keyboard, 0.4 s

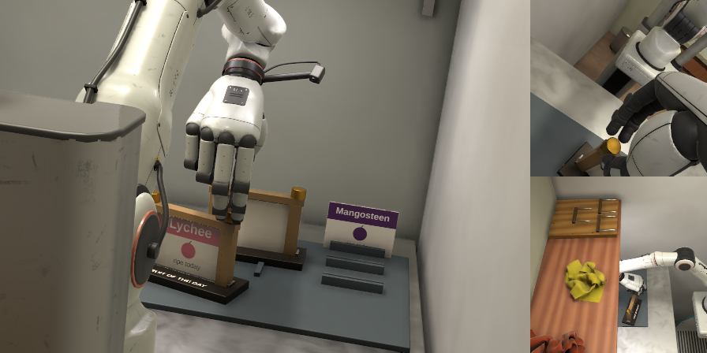R -1 410 1277, -1 100 -3, -14 -4 -99, 27, tips 22 42 176, 34 91 178, 9 91 177, -14 56 90, -31 56 82. Base. Camera 563, 3 27 96, 99 -12 0

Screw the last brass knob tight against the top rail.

> a1 s1 q44 ring 0 1 2
